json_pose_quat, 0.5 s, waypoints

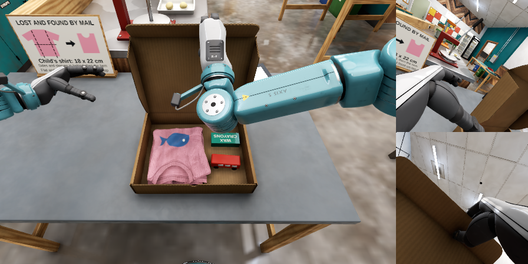R 611 -23 338, 96 0 -30, 30 0 96, 2, tips 15 38 124, 21 57 124, 4 53 125. L 573 281 221, 11 -96 -26, -99 -12 0, 96, tips 15 12 123, 21 -106 124, 4 -106 125. Base. Head 0 52. Camera 142 0 559, 62 0 -79, 0 -100 0
{"right": {"position": [0.611, -0.023, 0.338], "rotation": [0.421, 0.569, 0.569, 0.418], "gripper": 0.002, "thumb": [0.015, 0.038, 0.124], "index": [0.021, 0.057, 0.124], "middle": [0.004, 0.053, 0.125]}, "left": {"position": [0.573, 0.281, 0.221], "rotation": [0.405, 0.594, -0.527, 0.453], "gripper": 0.096, "thumb": [0.015, 0.012, 0.123], "index": [0.021, -0.106, 0.124], "middle": [0.004, -0.106, 0.125]}, "base": [0.000, 0.000, 0.000], "head": [0.001, 0.908]}

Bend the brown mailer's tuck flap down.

{"right": {"position": [0.623, -0.023, 0.330], "rotation": [0.491, 0.510, 0.511, 0.488], "gripper": 0.000, "thumb": [0.017, 0.052, 0.119], "index": [0.021, 0.053, 0.123], "middle": [0.004, 0.046, 0.122]}, "left": {"thumb": [0.015, 0.011, 0.124], "index": [0.021, -0.107, 0.124]}}
